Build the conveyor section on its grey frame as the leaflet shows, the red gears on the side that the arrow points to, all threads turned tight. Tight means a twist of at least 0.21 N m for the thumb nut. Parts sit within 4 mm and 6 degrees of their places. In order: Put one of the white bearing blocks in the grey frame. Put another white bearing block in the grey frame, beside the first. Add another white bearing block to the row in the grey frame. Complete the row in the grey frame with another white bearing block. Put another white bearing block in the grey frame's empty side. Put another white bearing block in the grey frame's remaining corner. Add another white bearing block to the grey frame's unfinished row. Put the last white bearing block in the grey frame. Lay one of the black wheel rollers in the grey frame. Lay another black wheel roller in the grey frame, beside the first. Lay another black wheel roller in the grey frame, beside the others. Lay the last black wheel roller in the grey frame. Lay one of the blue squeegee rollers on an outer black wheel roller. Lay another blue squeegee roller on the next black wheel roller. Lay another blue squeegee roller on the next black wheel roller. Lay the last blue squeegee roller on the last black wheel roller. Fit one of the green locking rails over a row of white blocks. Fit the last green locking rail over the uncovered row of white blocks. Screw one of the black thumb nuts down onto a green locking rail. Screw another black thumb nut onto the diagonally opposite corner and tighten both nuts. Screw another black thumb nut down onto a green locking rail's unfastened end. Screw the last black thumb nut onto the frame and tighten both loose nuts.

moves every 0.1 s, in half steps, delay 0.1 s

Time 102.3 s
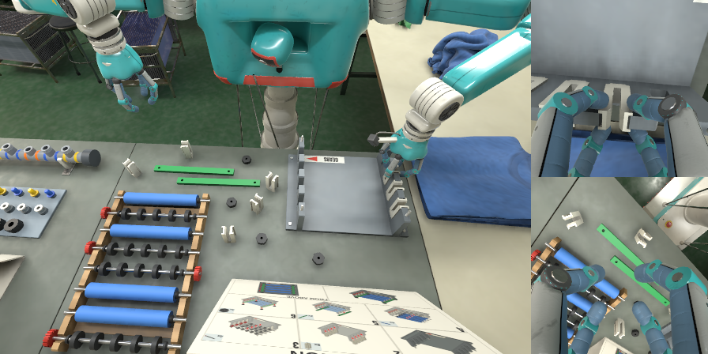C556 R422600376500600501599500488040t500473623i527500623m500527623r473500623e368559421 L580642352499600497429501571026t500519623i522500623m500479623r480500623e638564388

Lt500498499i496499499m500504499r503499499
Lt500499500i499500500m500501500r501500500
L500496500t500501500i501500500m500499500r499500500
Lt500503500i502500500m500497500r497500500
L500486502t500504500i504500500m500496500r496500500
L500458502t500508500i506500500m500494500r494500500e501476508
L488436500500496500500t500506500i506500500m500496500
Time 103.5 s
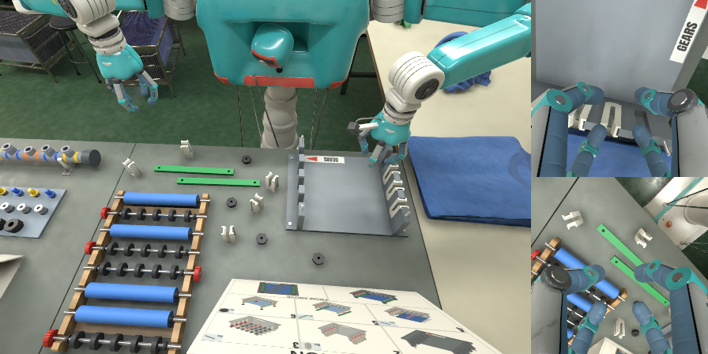C556 R422600376500600501599500488040t500473623i527500623m500527623r473500623e368559421 L561628353500600498416501555041t500527624i528500623m500473623r473500623e630559380

L374514506502452502500
L376514504502452500500
L376514504502452500500
L376514504502452502500e384516463
L380514505500454502500e384510473
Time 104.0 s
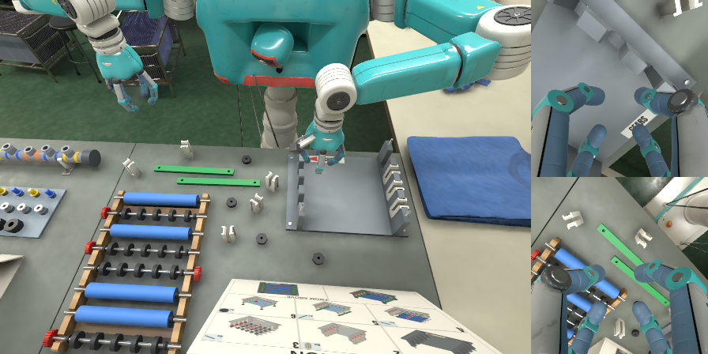C556 R422600376500600501599500488040t500473623i527500623m500527623r473500623e368559421 L526633353500600500401501512041t500528624i527500623m500473623r473500623e599564361

L393512504500460500500
L411510505500468500500
L431506503500480502500
L455502502500492502500
L480500501
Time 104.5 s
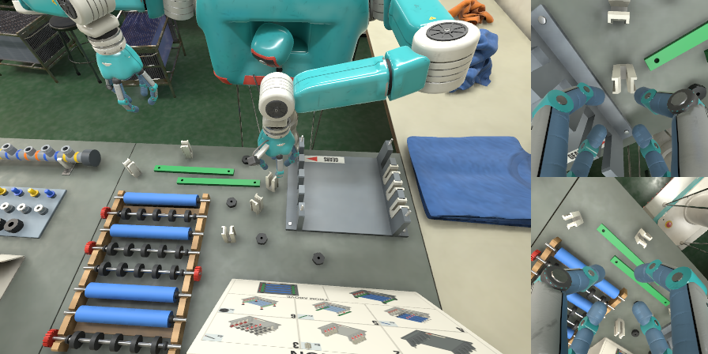C556 R422600376500600501599500488040t500473623i527500623m500527623r473500623e368559421 L502636353500600500402500483041t500528624i527500623m500473623r473500623e573567357

hold
hold
hold
hold
L501514496500498500500
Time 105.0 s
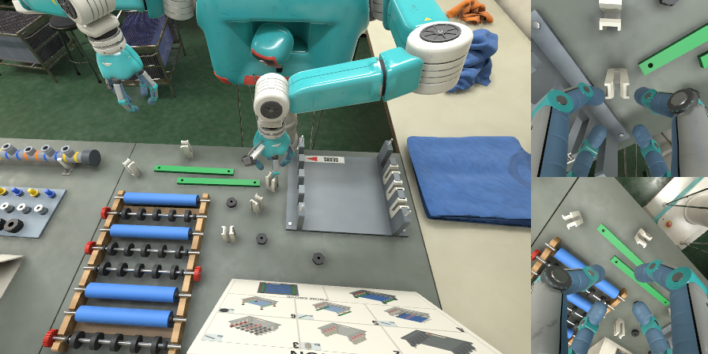C556 R422600376500600501599500489040t500473623i527500623m500527623r473500623e368559421 L500637353500600500402500483041t500528624i527500623m500473623r473500623e570568357

L501532494500496500500
L501542496
L500544498
L500534502
L500522502
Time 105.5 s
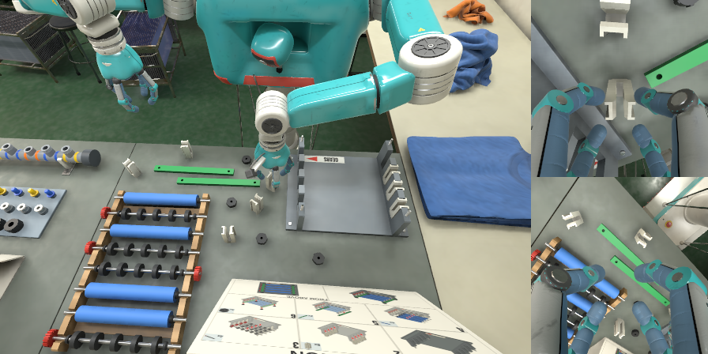C556 R422600376500600501599500488040t500473623i527500623m500527623r473500623e368559421 L500646352500600500402500481041t500528624i527500623m500473623r473500623e569573357

hold
hold
hold
L500498502t500494500i495500500m500505500r505500500
hold
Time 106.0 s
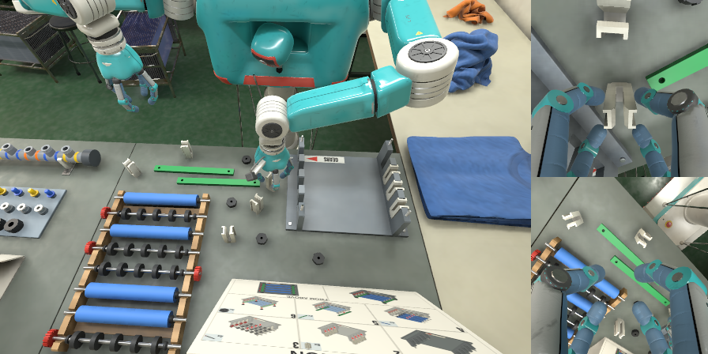C556 R422600376500600501599500488040t500473623i527500623m500527623r473500623e368559421 L500649352500600500402500481041t500527624i527500623m500473623r473500623e569575357

Lt500494500i495500500m500505500r505500500
Lt500493500i495500500m500505500r506500500
Lt500495500i495500500m500505500r506500500
Lt500497499i497500499m500503499r504500499
Lt500495497i493500497m500507497r507500497
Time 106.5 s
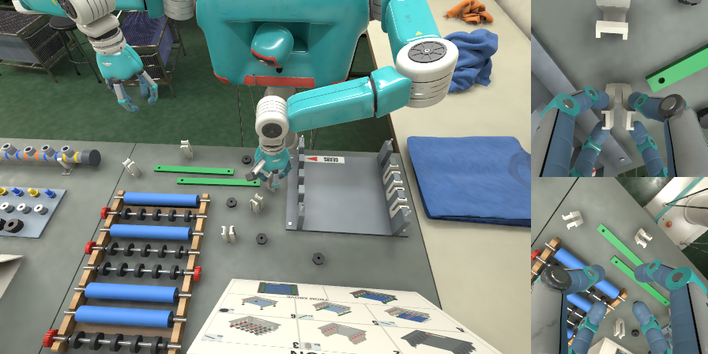C556 R422600376500600501599500488040t500473623i527500623m500527623r473500623e368559421 L500649352500600500402500481029t500520625i522500624m500478624r478500624e569575357

Lr507500496
L500482500t500496498i495500498m500506498r506500497
L500454502
L500424502m500505498
L500404502
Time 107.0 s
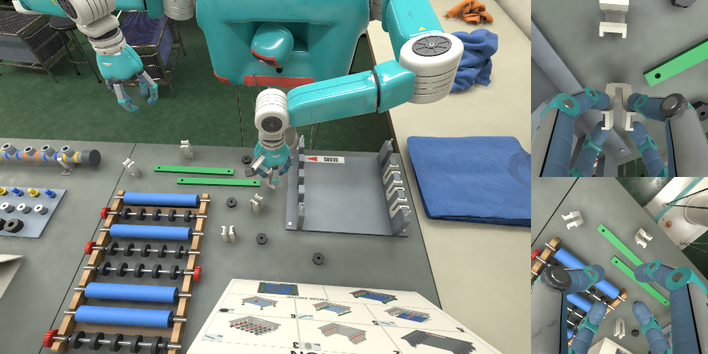C556 R422600376500600501599500489040t500473623i527500623m500527623r473500623e368559421 L500642352500600500402500481028t500520623i521500623m500478624r478500623e569573357

L518402504500504500500
L547414508500514500500
L579436512500526500500
L601462515500538500500
L613480517500544498500
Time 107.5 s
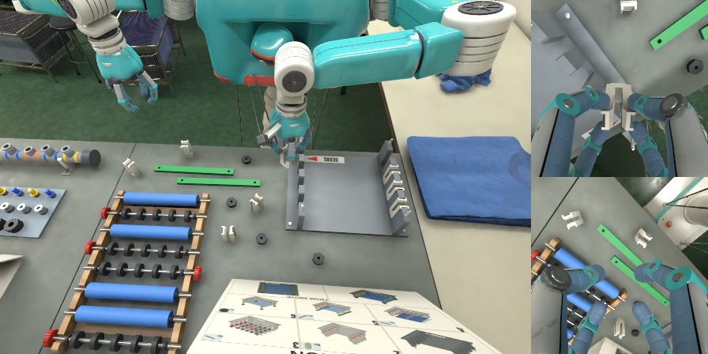C556 R422600376500600501599500489040t500473623i527500623m500527623r473500623e368559421 L513621354500600500400500495028t500520623i521500623m500478623r478500623e581560358

L615486519500546498500
L615486519500546500500i495499498m500506498r506499498
L617486517500546500500i494499497m500507497r507499497e612488551
L617486517500546498500i494499497r506499497
L617488519500546498500i495499498r506499498
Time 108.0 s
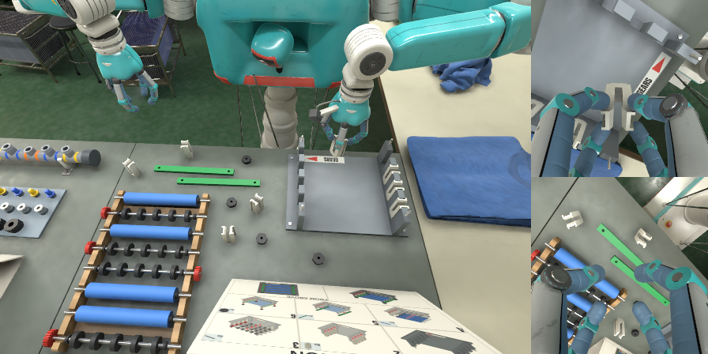C556 R423600376500600501599500489040t500473623i527500623m500527623r473500623e368559421 L544618359500600500407500538028t500520623i521500623m500478623r478500623e612557368

L615488517500546498500i496499498m500505498r505499498
L613490517500546500500
L605498516500542500500i495499498m500506497r507499497
L591508514498532498500
L565522510498520498500t500497499i495499499m500505498r506499498
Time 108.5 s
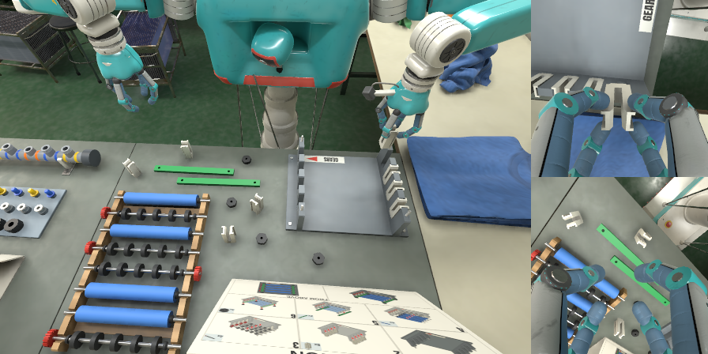C556 R423600376500600501599500488040t500473623i527500623m500527623r473500623e368559421 L574617363500600500430500572028t500520623i521500622m500478623r478500623e638556391

L531534506500510500500
L508530501
L500514500
L500500500500500498500
hold
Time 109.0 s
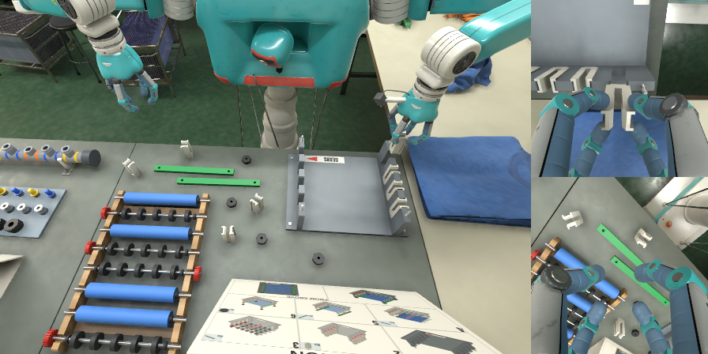C556 R422600376500600501599500488040t500473623i527500623m500527623r473500623e368559421 L581623364500600500435500576028t500520624i521500623m500478623r478500623e643557398

hold
L500506500502494502500e498496500
L498512500503490504500
L498514500
L500518500502498502500
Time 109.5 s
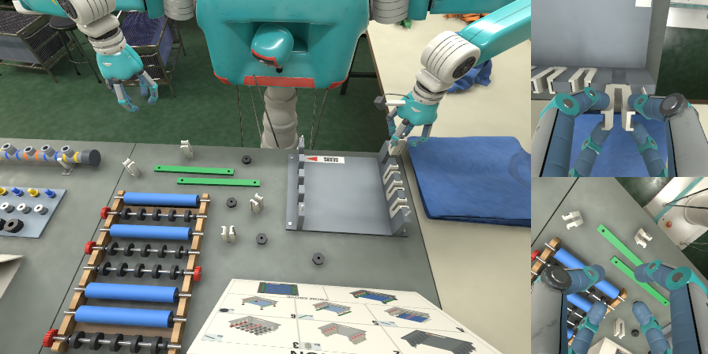C556 R422600376500600501599500489040t500473623i527500623m500527623r473500623e368559421 L580625364499600502432498573028t500520624i521500623m500478623r478500623e643557398

L500524502
L500530502
L502538502i495499498r506499498
L502542502
L500538502i495499498r506499498
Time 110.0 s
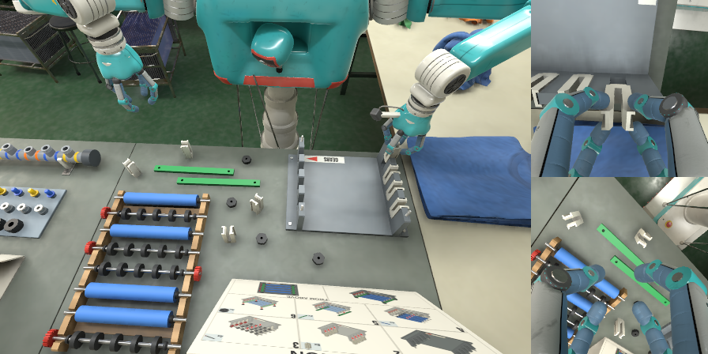C556 R422600376500600501599500488040t500473623i527500623m500527623r473500623e368559421 L581634364498600502432497573028t500520624i521500623m500478623r478500623e643560396

L500532502i495499498r506499498
L502524502i495499498r506499498
L502516500i495499498r506499498
Li495499498r506499498
L500500502i495499498r506499498
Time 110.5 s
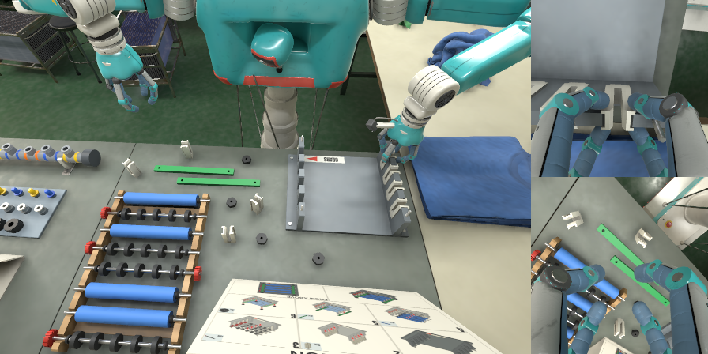C556 R422600376500600501599500488040t500473623i527500623m500527623r473500623e368559421 L581642364498600502432497573028t500520624i522500623m500478623r478500623e642565394

Li495499498r506499498
Li495499498r506499498
Lt500498499i496499499m500504499r504499499
Lt500499500i499500500m500501500r501500500
L502496500t500501500i501500500m500499500r499500500
Lt500502500i502500500m500498500r498500500
L500492500t500503500i503500500m500497500r497500500
L500466502t500504500i504500500m500495500r495500500
L494438499t500506500i505500500m500496500r497500500
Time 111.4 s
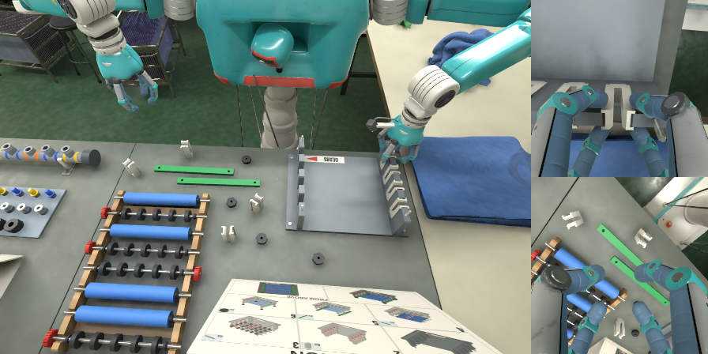C556 R422600376500600501599500488040t500473623i527500623m500527623r473500623e368559421 L581641364498600502432497573033t500522624i524500623m500476623r476500623e642564394

L467432492500504500500t500504499i502500500m500498500r498500500
L434442481500510500500e460486447
L403470469500518500500
L384496465498524500500
L378510464498526500500
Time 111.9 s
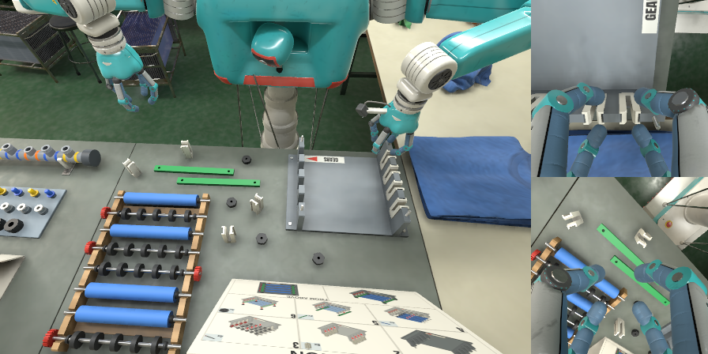C556 R422600376500600501599500488040t500473623i527500623m500527623r473500623e368559421 L568627360498600502438497578041t500527623i527500623m500473623r473500623e634561384

L378510464498526500500
L380510464498526500500e386520429
L380512464498526500500e380516442
L378512462498526500500e377516454
L380512464498526500500
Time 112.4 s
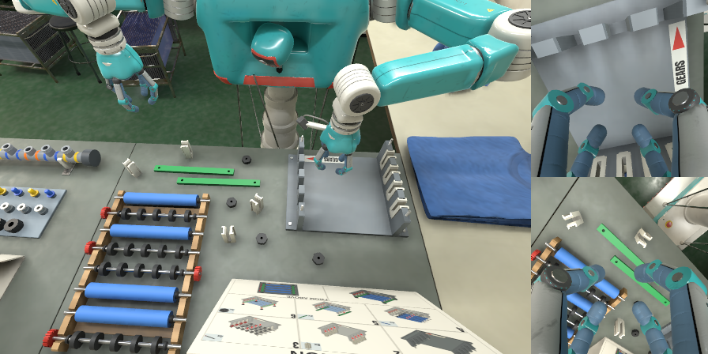C556 R423600376500600501599500489040t500473623i527500623m500527623r473500623e368559421 L534631349500600501459499591041t500527623i527500623m500473623r473500623e604567362

L380510464498526502500
L384512465498524502500
L393510466496522499500
L407508472496520499500
L426506478498512502500
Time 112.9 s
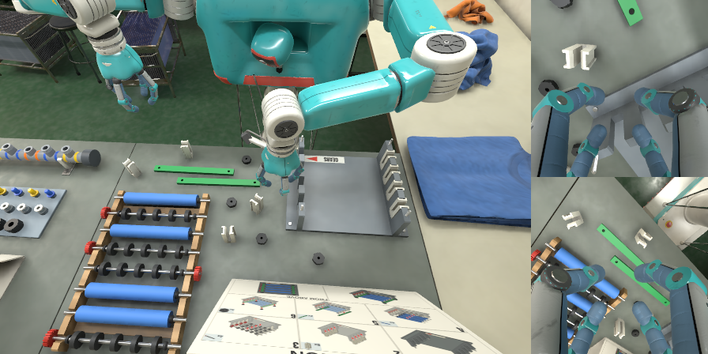C556 R422600375500600501599500488040t500473623i527500623m500527623r473500623e368559421 L502635338501600501481499598041t500527623i527500623m500473623r473500623e570572357

L448504483498506502500
L475500491
L492498499
hold
hold
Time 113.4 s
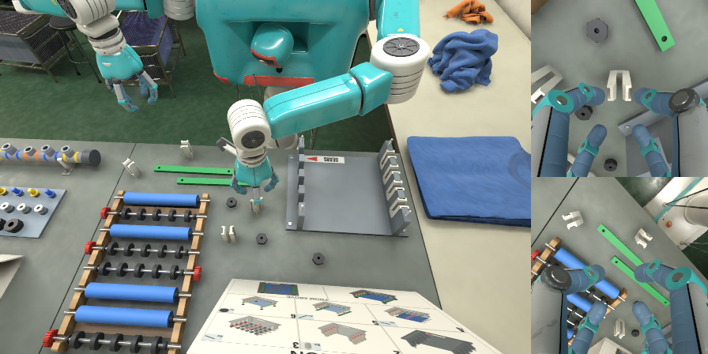C556 R422600376500600501599500489040t500473623i527500623m500527623r473500623e368559421 L490636335500600500487500599041t500527623i527500623m500473623r473500623e557574360

L500514500
L500532500
L500544502
L502544502
L502534502
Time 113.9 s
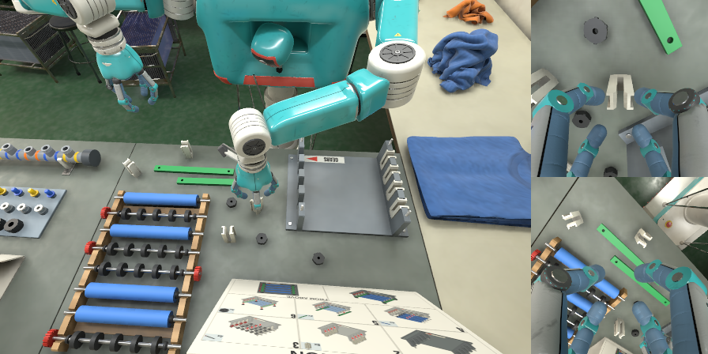C556 R422600376500600501599500488040t500473623i527500623m500527623r473500623e368559421 L490643334500600500487500599041t500527623i527500623m500473623r473500623e556578360

L500522502
L500510502
hold
hold
Lt500496500i496500500m500504500r505500500
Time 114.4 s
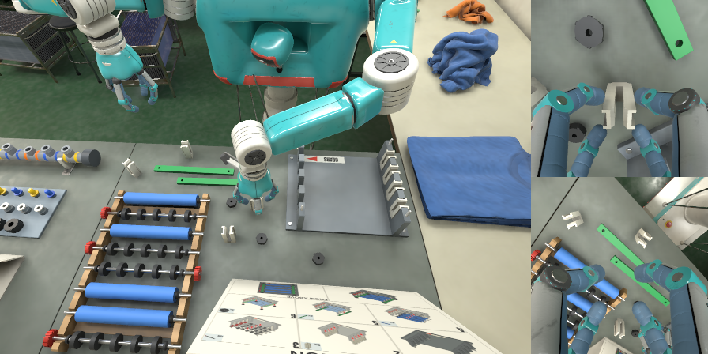C556 R422600376500600501599500488040t500473623i527500623m500527623r473500623e368559421 L490649334500600500487500599041t500527623i527500623m500473623r473500623e556581360

Li495500500
Lt500496500i495500500m500504500r505500500
Lt500496500i495500500m500505500r506500500
Lt500496500i495500500r506500500
Lt500501500i499500500m500502500r501500500
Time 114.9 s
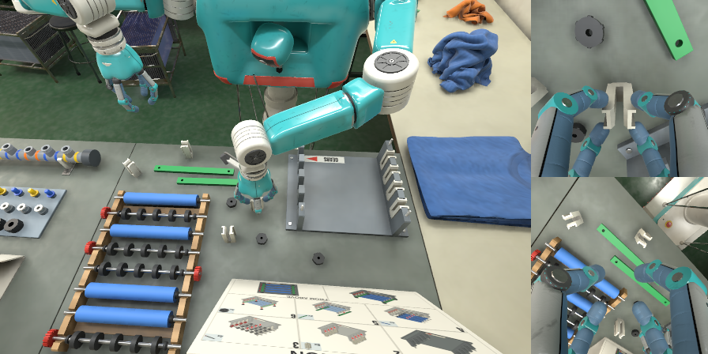C556 R422600376500600501599500488040t500473623i527500623m500527623r473500623e368559421 L490649334500600500487500599033t500523623i523500623m500477623r478500624e556581360

Lt500497498i494500497m500505498r506500497
Lt500496498i493500496m500506497r507500496
L502494502i493500497r506500497
L506470501500496500500i495500498m500505498
L514440500500488500500
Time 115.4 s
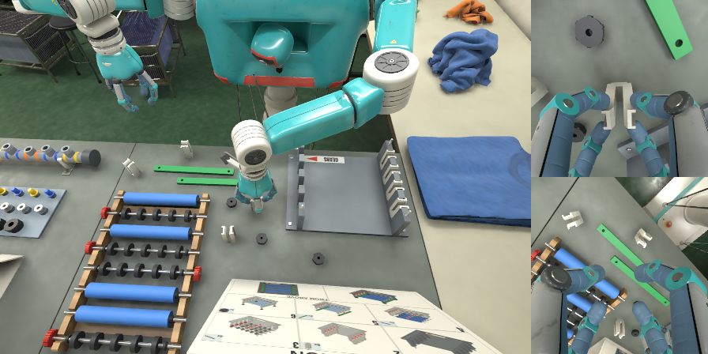C556 R422600376500600501599500488040t500473623i527500623m500527623r473500623e368559421 L490648335500600500487500599031t500522623i521500623m500478623r480500623e556581360

L537424497500474500500
L559418494502460500500
L578416490502452500500
L584418489500450500500
L582432490500454500500
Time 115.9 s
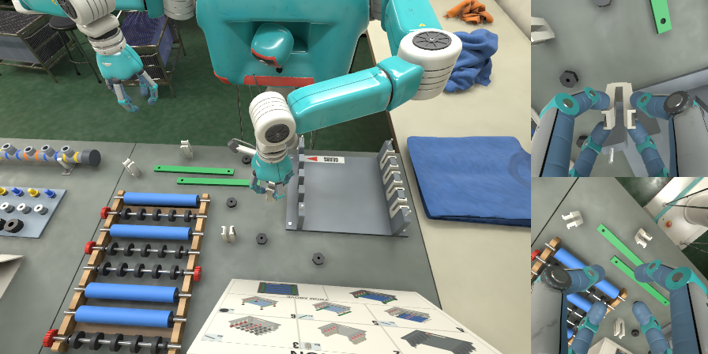C556 R422600375500600501599500489040t500473623i527500623m500527623r473500623e368559421 L502629333500600500460500592031t500522623i521500623m500478623r480500623e570569357

L574452491502462500500
L549488494502476500500
L522522499
L506522501500498498500
L502506500
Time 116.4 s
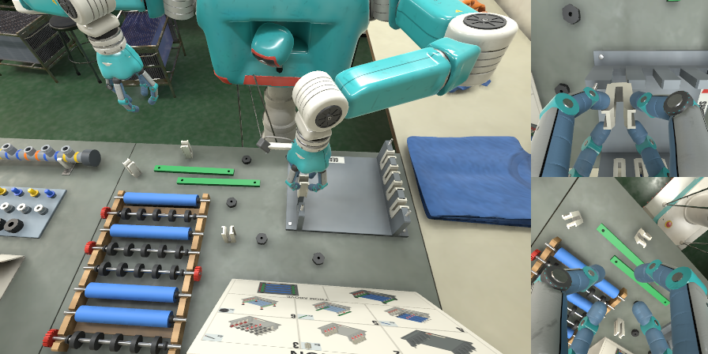C556 R423600376500600501599500488040t500473623i527500623m500527623r473500623e368559421 L518622331499600500435499576031t500522623i521500623m500478623r480500623e585565358

hold
hold
L498504502498506500500
L498510504498510500500
L499514504498508500500
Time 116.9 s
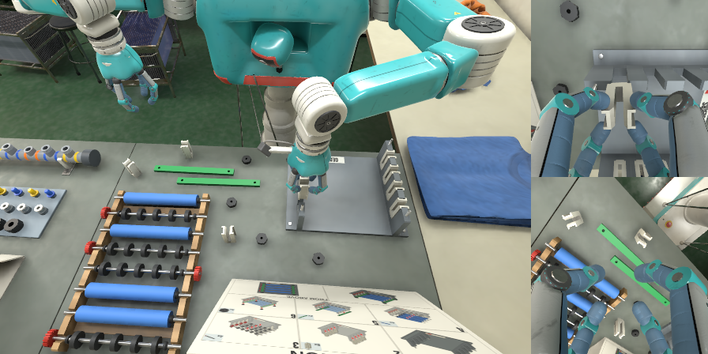C556 R422600376500600501599500488040t500473623i527500623m500527623r473500623e368559421 L518624331500600500436500577031t500522623i521500623m500478623r480500623e584566358

L500516502
L502524502
L502532502
L500538502
L500538502
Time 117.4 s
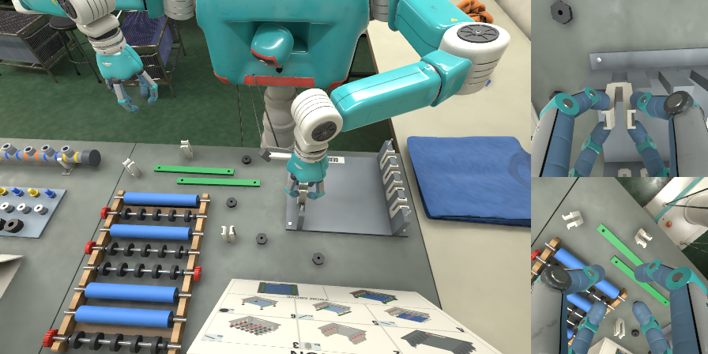C556 R422600376500600501599500489040t500473623i527500623m500527623r473500623e368559421 L518630331500600499439501579031t500522623i521500623m500478623r480500623e585569358

L502536502
L502532500i495501498m501505498r504501498
L500524500
L500516502
L500506502
